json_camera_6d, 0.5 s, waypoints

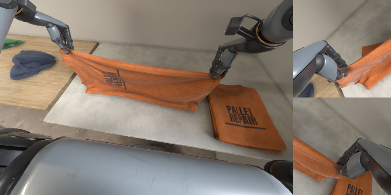R 243 -87 349, -4 67 74, 23 -72 66, 0, tips 16 36 124, 24 52 125, 6 53 125, -13 48 121. L -334 -207 420, -3 66 75, -23 73 -65, 0, tips 16 -35 124, 24 -51 125, 6 -52 126, -13 -48 121. Base. Head 8 58. Camera 490, 0 -53 -85
{"right": {"position": [0.243, -0.087, 0.349], "rotation": [-0.973, -0.197, 0.122, 0.227, -0.719, 0.657], "gripper": 0.000, "thumb": [0.016, 0.036, 0.124], "index": [0.024, 0.052, 0.125], "middle": [0.006, 0.053, 0.125], "ring": [-0.013, 0.048, 0.121]}, "left": {"position": [-0.334, -0.207, 0.420], "rotation": [0.972, 0.198, -0.129, -0.234, 0.727, -0.646], "gripper": 0.000, "thumb": [0.016, -0.035, 0.124], "index": [0.024, -0.051, 0.125], "middle": [0.006, -0.052, 0.126], "ring": [-0.013, -0.048, 0.121]}, "base": [0.000, 0.000, 0.000], "head": [0.138, 1.010]}

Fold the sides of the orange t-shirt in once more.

{"right": {"position": [0.243, -0.087, 0.349], "rotation": [-0.973, -0.196, 0.121, 0.226, -0.723, 0.653], "gripper": 0.000, "thumb": [0.023, 0.079, 0.101], "index": [0.022, 0.025, 0.111], "middle": [0.006, 0.039, 0.117], "ring": [-0.013, 0.049, 0.121]}, "left": {"position": [-0.334, -0.208, 0.421], "rotation": [0.972, 0.198, -0.129, -0.234, 0.726, -0.646], "gripper": 0.000, "thumb": [0.023, -0.077, 0.101], "index": [0.022, -0.025, 0.111], "middle": [0.006, -0.037, 0.117], "ring": [-0.012, -0.049, 0.121]}, "base": [0.000, 0.000, 0.000], "head": [0.137, 1.010]}
